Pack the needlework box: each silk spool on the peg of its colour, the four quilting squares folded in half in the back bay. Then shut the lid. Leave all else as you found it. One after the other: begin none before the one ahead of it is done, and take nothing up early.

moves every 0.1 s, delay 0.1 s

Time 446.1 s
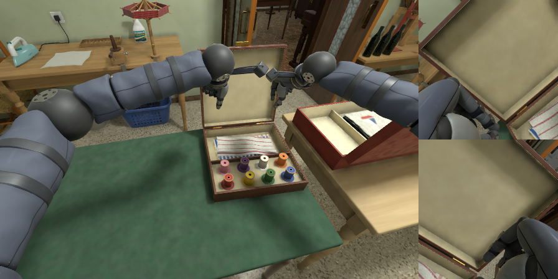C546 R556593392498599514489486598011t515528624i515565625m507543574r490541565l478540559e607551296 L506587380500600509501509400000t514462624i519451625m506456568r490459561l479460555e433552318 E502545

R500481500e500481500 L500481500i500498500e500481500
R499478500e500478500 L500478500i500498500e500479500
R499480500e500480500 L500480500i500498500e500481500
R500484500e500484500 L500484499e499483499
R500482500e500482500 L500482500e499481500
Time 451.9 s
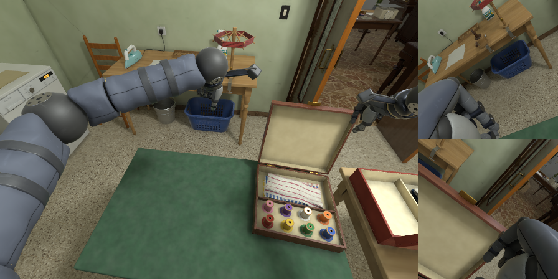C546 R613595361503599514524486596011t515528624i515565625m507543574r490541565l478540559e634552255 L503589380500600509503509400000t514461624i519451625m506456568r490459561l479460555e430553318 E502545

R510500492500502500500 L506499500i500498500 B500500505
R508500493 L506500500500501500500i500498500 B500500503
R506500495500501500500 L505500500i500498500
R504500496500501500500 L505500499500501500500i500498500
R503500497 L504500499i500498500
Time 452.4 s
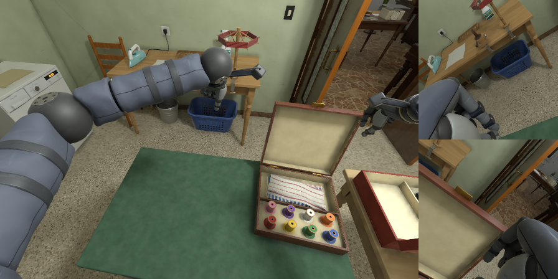C546 R617595358503599514526486596011t515528624i515565625m507543574r490541565l478540559e635552251 L506589380500600508501508400000t514461624i519451625m506456568r490459561l479460555e432553318 E502545

R502499498 L502500500i500498500
Li500498500
Li500499500
R500500500
hold
Li500498500
Li500498500
Li500498500 E496499
Li500498500 E476498
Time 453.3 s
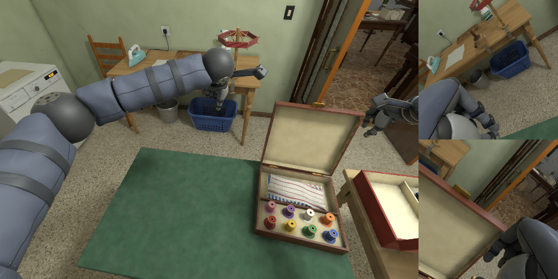C546 R617595358503599514526486596011t515528624i515565625m507543574r490541565l478540559e635552251 L506589380500600509502509400000t514461624i519451625m506456568r490459561l479460555e432553318 E502545

Li500498500 E446496
Li500498500 E416494
Li500498500 E402494
Li500498500 E408494
Li500498500 E435496
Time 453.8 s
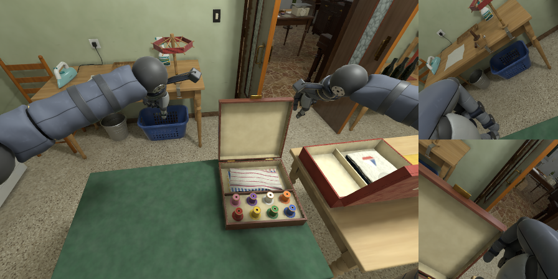C544 R558596394498599514487486598011t515528624i515565625m507543574r490541565l478540559e616553302 L447590370496600508540509409000t514461624i519451625m506456568r490459561l479460555e403554285 E479543

Li500498500
Li500498500
Li500498500
Li500498500
Li500498500
Li500498500
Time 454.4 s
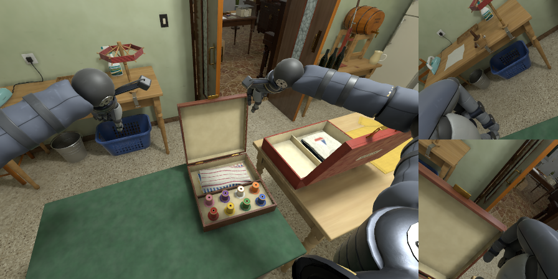C544 R538596400496599513475486596011t515528624i515565625m507543574r490541565l478540559e606553316 L430590363496600507551509414000t514461624i519451625m506456568r490459561l479460555e397554273 E472543

Rt500502500i500499500 Li500498500
R498500502t500503499i500497499 Li500498500
R495500505t500501500i500499500 Li500498500
R491500509t500502500i500498500 Li500498500
R486500515500499499500t500505499i501495499m500500498r500500499l501500499 Li500498500
R482501519t499500500i500500501m500500499r500499500l501500500 Li500498500
R480501520500500499500t500501500i500499500m499500500r500500501 Li500498500
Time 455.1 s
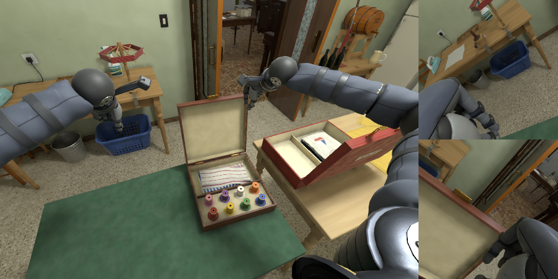C544 R533596405497599513474486596004t515533624i516561625m507543573r490541565l479540559e599553322 L430590363495600507551509414000t514461624i519451625m506456568r490459561l479460555e397554273 E472543

R481501521500500498500t500498501i500501501m499500501l500499501 Li500498500
R481500521m500500501 Li500498500
R480500520501499499500 Li500498500
R480500520501499499500 Li500498500
R481501521 Li500498500
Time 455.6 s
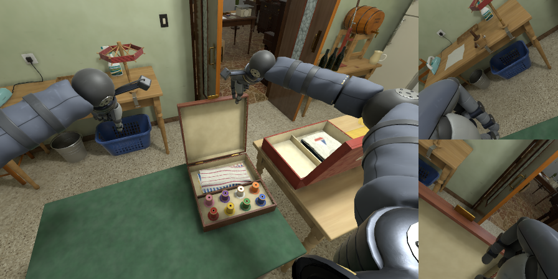C544 R522597416499599513473487595007t515531625i516562626m506543574r490541566l479539560e586554331 L430590363495600507551509414000t514461624i519451625m506456568r490459561l479460555e397554273 E472543

R481501521500500499500 Li500498500
R481501520500500498500 Li500498500
R481500520 Li500498500
R483501518501499499500 Li500498500
R486502516500499499500 Li500498500
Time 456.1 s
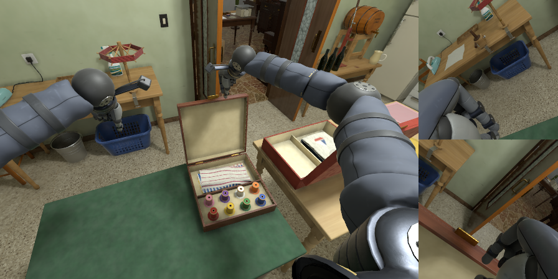C544 R512597428501599513472488595007t515531625i516562626m506543574r490541566l479539560e570555338 L430590363495600507551509414000t514461624i519451625m506456568r490459561l479460555e397554273 E472543

R489503514500500499500 Li500498500
R491504512 Li500498500
R492505511500500499500 Li500498500
R493505511 Li500498500
R492505511499500499500 Li500498500
